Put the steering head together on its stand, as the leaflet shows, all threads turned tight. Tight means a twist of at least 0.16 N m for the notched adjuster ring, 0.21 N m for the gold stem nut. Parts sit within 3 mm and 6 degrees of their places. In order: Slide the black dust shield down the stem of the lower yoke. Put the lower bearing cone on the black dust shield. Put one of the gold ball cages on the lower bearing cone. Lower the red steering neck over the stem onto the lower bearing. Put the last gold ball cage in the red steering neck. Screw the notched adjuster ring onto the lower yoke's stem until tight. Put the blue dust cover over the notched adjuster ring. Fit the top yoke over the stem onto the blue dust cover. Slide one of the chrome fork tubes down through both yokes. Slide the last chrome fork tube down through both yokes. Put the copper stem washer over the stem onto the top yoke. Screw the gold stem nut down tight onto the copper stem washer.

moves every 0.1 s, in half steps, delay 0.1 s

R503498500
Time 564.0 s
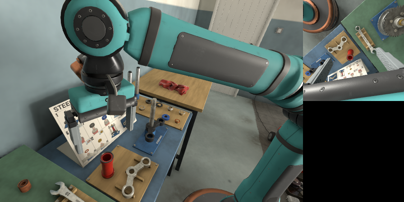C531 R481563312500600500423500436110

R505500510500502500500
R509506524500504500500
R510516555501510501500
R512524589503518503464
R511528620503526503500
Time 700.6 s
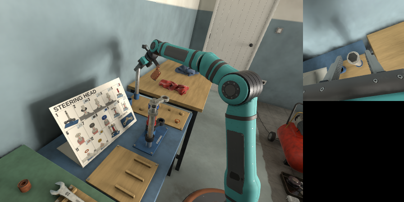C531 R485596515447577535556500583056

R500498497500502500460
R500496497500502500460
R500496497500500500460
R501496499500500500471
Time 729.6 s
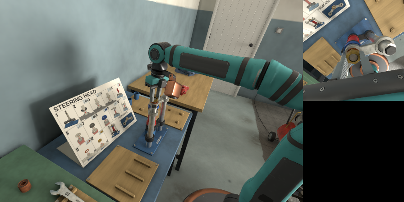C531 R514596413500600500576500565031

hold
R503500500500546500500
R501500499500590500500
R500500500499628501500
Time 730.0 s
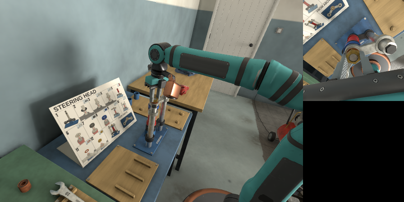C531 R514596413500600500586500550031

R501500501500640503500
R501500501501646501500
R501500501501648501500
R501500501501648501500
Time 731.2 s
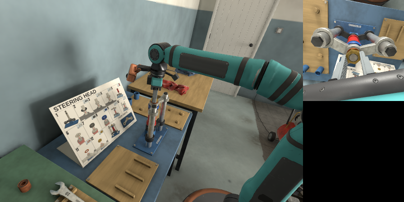C531 R514596413500600500483500401031

R506500500500648500500
R506500500500648500500
R504500498500648500500
R504500498500648500500
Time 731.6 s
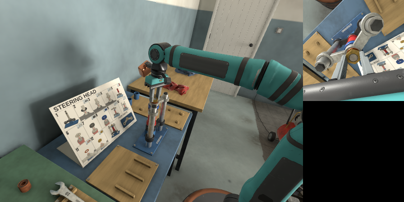C531 R514596414499600500412499453031

R504500498500648500500
R504500498500648500500
R504500498500648500500
R504500498500648500500
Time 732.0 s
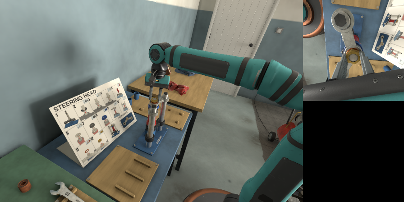C531 R514597414499600500405499530031

R503500497500648500500
R503500497500648500500
R503500497500650500500
R503500497500648500500
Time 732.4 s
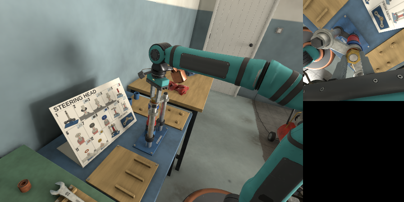C531 R514597414500600501447499585031

R501500499499648501500
R501500499499648501500
R501500499499620501500
R501500499499578501500
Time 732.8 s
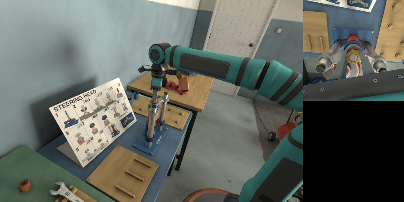C531 R514597413500600500524500597031

hold
hold
hold
hold
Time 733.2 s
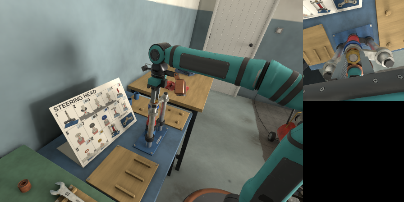C531 R514597413500600500546500589031

R501500499500500500515
hold
hold
hold
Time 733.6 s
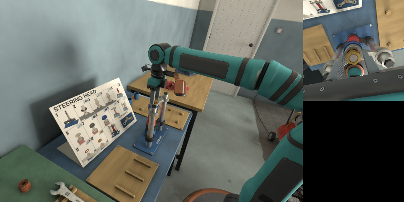C531 R514597413500600500547500588046

R503498500
R503498500500470500500
R503498500500426500500
R501498499500384500500
R501498499500362500500
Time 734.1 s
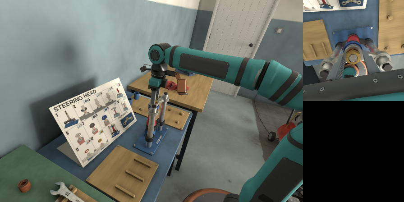C531 R514597413500600500527500596046

R500498500500352500500
R500498500500350500500
R501498499500348500500
R501498499501348501500
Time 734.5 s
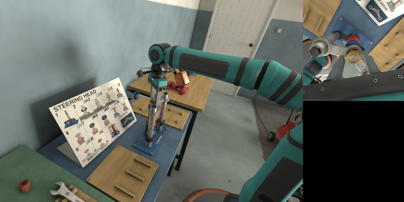C531 R514597414500600500450500587046

R501498499501348501500
R501496499501348501500
R501498499500348500500
R501498499500348500500
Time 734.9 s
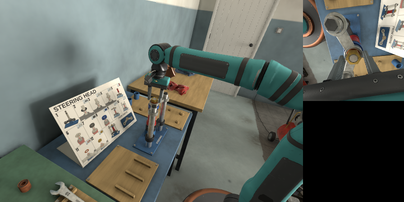C531 R514597413500600500402500522046

R501498499500348500500
R503498500501348501500
R503496500501348501500
R503498500501348501500
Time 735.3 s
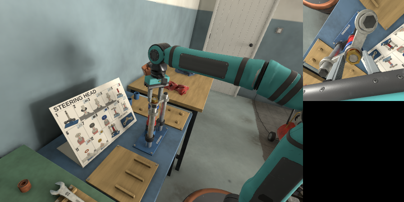C531 R514597413500600500418500443046

R501498499500348500500
R501498499500348500500
R501498499500348500500
R503498500500348500500
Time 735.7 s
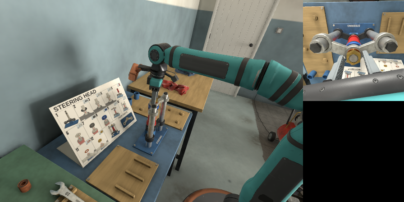C531 R514597413500600501487501401046

R504498498500348500500
R503498500500348500500
R501496499499348499500
R501498499499348499500
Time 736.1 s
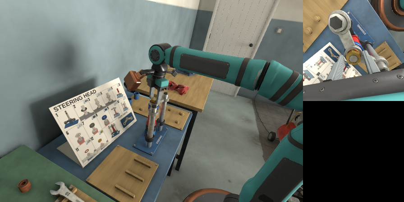C531 R514597413500600501565501424046

R501498499499348499500
R501498499500368500500
R501498499500412500500
R501498499500454500460
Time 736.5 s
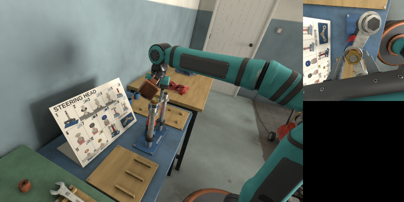C531 R514597413500600500600500497046

R501498499500484500460
R501498499500496500467
hold
R503498500500520500500
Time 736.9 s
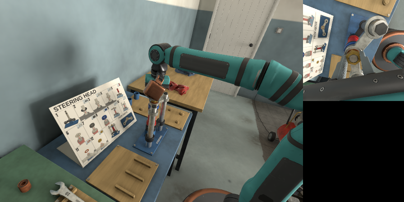C531 R514597413500600500600500504031

R503498500500564500500
R503498500500608500500
R503498500500636500500
R503498500500646500500
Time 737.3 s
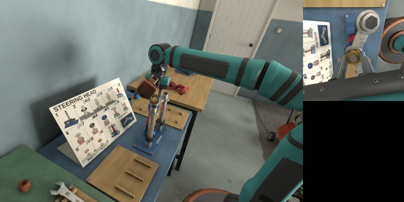C531 R514597413500600500592500460031

R503498500500650500500
R503498500500652500500
R503498500499652501500
R501498499499652501500
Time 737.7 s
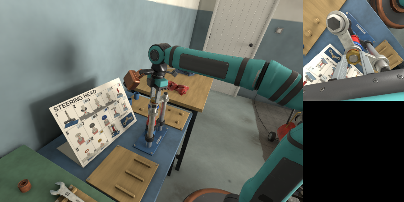C531 R514597413500600500533500406031

R503498500499652501500
R503498500499652501500
R503498500499652501500
R503498500500652500500
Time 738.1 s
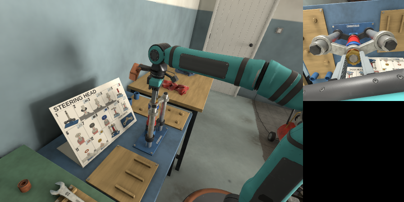C531 R514597413500600500462500407031

R503498500501652501500
R503498500501652501500
R503498500501652501500
R503498500501652501500
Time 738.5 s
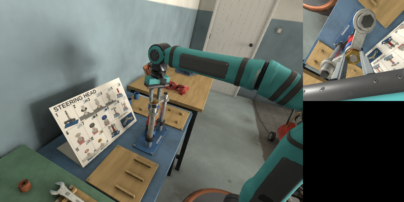C531 R514597413500600500406500466031

R503498500501654501500
R503498500501654501500
R503498500501652501500
R503498500501652501500
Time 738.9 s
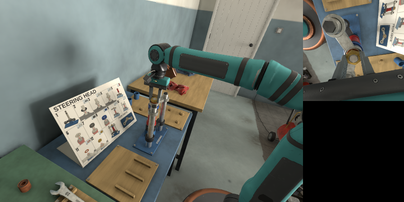C531 R514597413500600500412500547031

R503498500501652501500
R503498500501652501500
R503498500500652500500
R503498500500652500500
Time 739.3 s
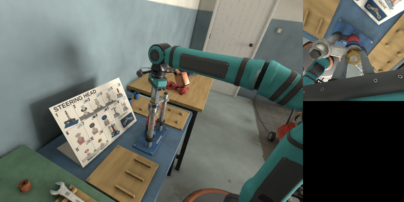C531 R514597413500600500474500597031

R503498500500638500500
R503498500500598500500
hold
hold
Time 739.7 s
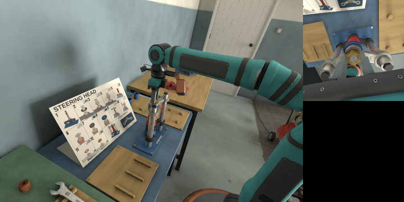C531 R514597413500600500544500590031

hold
hold
hold
R503498500500500500515
hold
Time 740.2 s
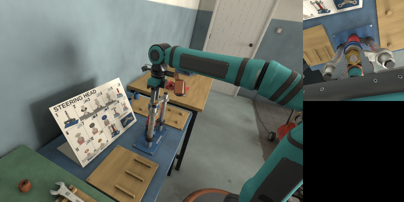C531 R514597413500600500547500588031

hold
hold
R501498499500486500500
R501498499500444500500
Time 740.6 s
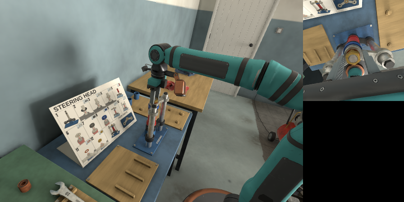C531 R514597414500600500547500589046

R501498499500400500500
R501498499501368501500
R501496499501354501500
R503496497503350500500
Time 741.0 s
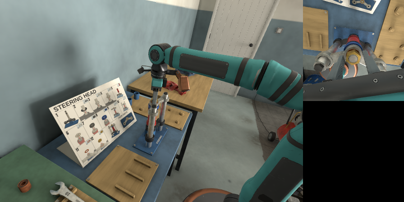C531 R514597414500600500497500600046

R503496497501348499500
R501498499501348499500
R501498499500348500500
R503498500501348501500
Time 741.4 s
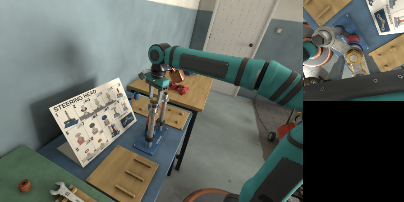C531 R514597413500600500418500557046

R503498500501348501500
R503498500501348501500
R501498499500348500500
R501498499500348500500
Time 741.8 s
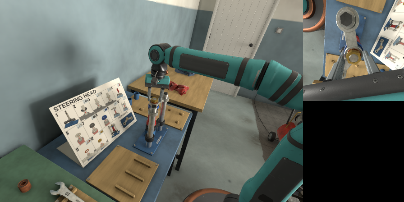C531 R514597413500600500401500488046

R501496499500348500500
R501496499501348501500
R501496499500348500500
R503498500500348500500
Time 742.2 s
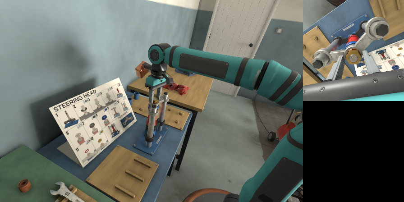C531 R514597413500600500442500419046

R503498500500348500500
R503498500499348501500
R501498499499348501500
R501498499500348500500
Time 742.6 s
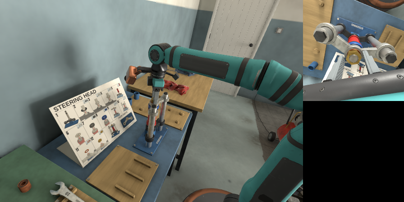C531 R514597413500600500521500402046

R501498499500348500500
R501496499500348500500
R503496500500348500500
R503498500500356500500
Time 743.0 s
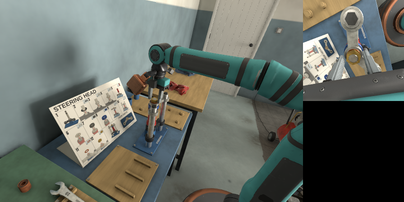C531 R514597413500600500586501449046

R501498499500394500500
R501498499500438500460
R501498499501474499460
R501498499501492499460
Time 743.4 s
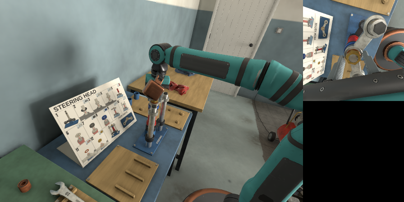C531 R514597413499600500600501502034

R503498497500498500490
R503498497499508499490
R503498497499546499490
R503498500499592499500
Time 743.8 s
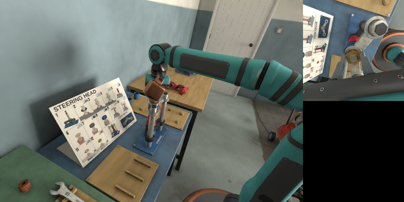C531 R514597413499600501600501499031

R503498500499628499500
R501498499499644499500
R501498499500650500500
R501498499499652501500
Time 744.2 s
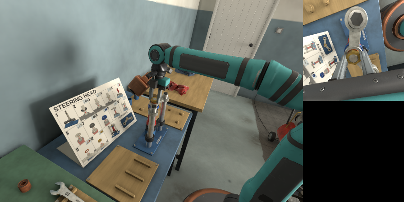C531 R514597413500600501574500433031

R501498499499652501500
R501498499499652501500
R501498499499652501500
R501498499499652501500
